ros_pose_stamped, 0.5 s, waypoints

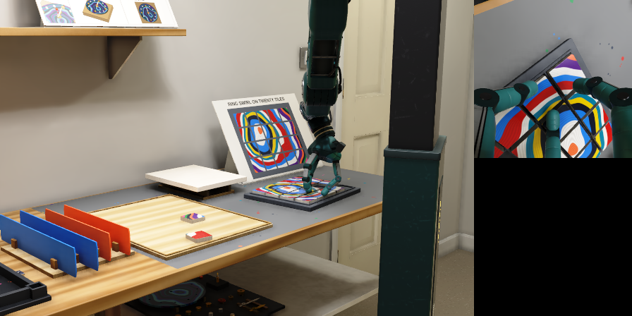R 190 -341 45, 15 44 -89, 97 11 22, 47, tips 0 -30 152, 32 18 153, -24 14 153. Base. Camera -233 1374 479, 35 -92 -19, -93 -36 0
pose: {position: {x: 0.1897, y: -0.3413, z: 0.0455}, orientation: {x: -0.628, y: -0.741, z: -0.222, w: 0.086}}
gripper: {position: 0.0466}
thumb: {thumb_x: 0.0000, thumb_y: -0.0304, thumb_z: 0.1524}
index: {index_x: 0.0318, index_y: 0.0184, index_z: 0.1527}
middle: {middle_x: -0.0240, middle_y: 0.0139, middle_z: 0.1531}
base: {forward: 0.0000, left: 0.0000, turn_left: 0.000}

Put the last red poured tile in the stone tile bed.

pose: {position: {x: 0.2070, y: -0.3240, z: 0.0738}, orientation: {x: -0.538, y: -0.814, z: -0.197, w: 0.098}}
gripper: {position: 0.0589}
thumb: {thumb_x: 0.0000, thumb_y: -0.0359, thumb_z: 0.1524}
index: {index_x: 0.0327, index_y: 0.0193, index_z: 0.1526}
middle: {middle_x: -0.0326, middle_y: 0.0192, middle_z: 0.1531}
base: {forward: 0.0000, left: 0.0000, turn_left: -0.001}
